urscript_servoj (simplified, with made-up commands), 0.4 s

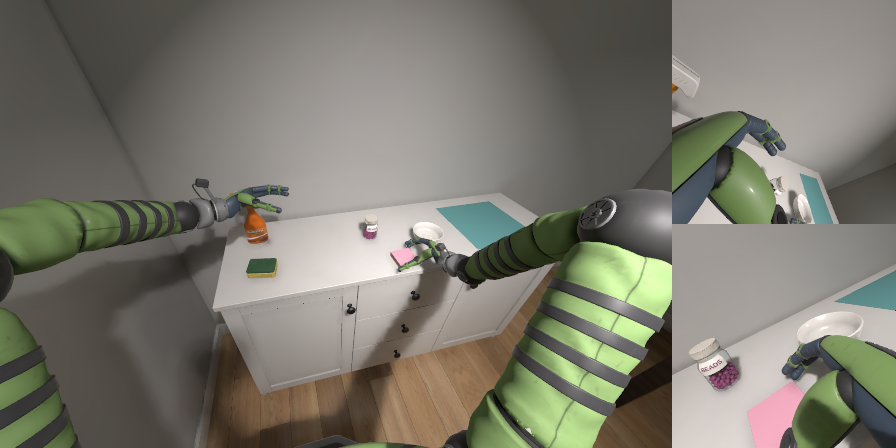R joints 30 19 -3 124 -53 -34 74, 620 -408 24, 51 60 -62, 78 -62 5, 118, tips 16 -27 141, 23 110 144, 7 110 144. L joints -10 28 -6 96 85 49 -30, 676 0 282, -18 -98 -10, -98 17 14, 118, tips 15 27 141, 23 -110 144, 6 -110 144. Torso joints 310. Camera 58 -20 638, 78 -18 -59, -22 -97 0
right: servoj([0.5262, 0.3318, -0.0604, 2.1622, -0.9284, -0.5887, 1.2904])
right: rq_move(0)
right: set_thumb([0.016, -0.027, 0.141])
right: set_index([0.023, 0.110, 0.144])
right: set_middle([0.007, 0.110, 0.144])
left: servoj([-0.1675, 0.4895, -0.0985, 1.6808, 1.4884, 0.8600, -0.5290])
left: rq_move(0)
left: set_thumb([0.015, 0.027, 0.141])
left: set_index([0.023, -0.110, 0.144])
left: set_middle([0.006, -0.110, 0.144])
set_torso([0.310])

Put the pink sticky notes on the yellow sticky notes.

right: servoj([0.5350, 0.3064, -0.0548, 2.1625, -0.9634, -0.5742, 1.3262])
right: set_middle([0.006, 0.110, 0.144])
